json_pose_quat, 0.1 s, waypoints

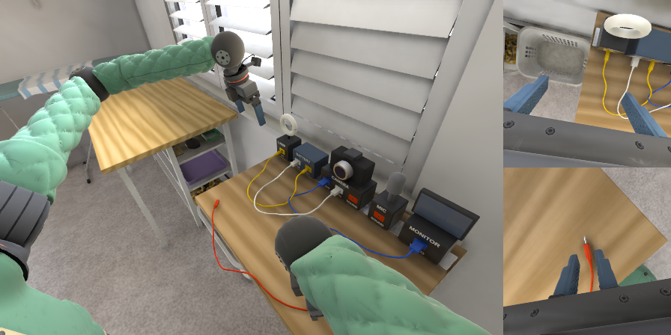R 601 21 42, 21 -7 -98, -30 -96 0, 24. L 627 545 202, 20 6 -98, 28 -96 0, 110. Camera 459 -151 575, 16 76 -64, 95 -29 -12
{"right": {"position": [0.601, 0.021, 0.042], "rotation": [0.018, 0.983, -0.148, 0.107], "gripper": 0.024}, "left": {"position": [0.627, 0.545, 0.202], "rotation": [0.015, -0.984, -0.141, -0.104], "gripper": 0.110}}

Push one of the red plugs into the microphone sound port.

{"right": {"position": [0.601, 0.020, 0.032]}, "left": {"rotation": [0.016, -0.984, -0.142, -0.105]}}
